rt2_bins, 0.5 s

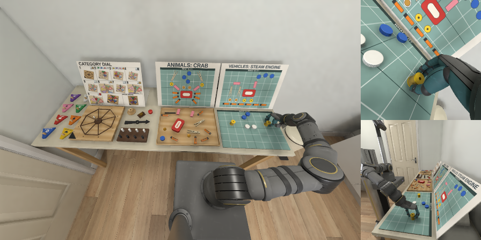R 460 -401 30, 0 0 -100, 100 3 0, 27, tips 12 20 105, 18 60 106, 3 58 105. Base. Camera 10 160 700, 56 2 -83, 4 -100 0

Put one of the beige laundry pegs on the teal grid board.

0 128 163 167 128 128 140 136 128 124 127 128 131 127 128 133 128 128 128 128
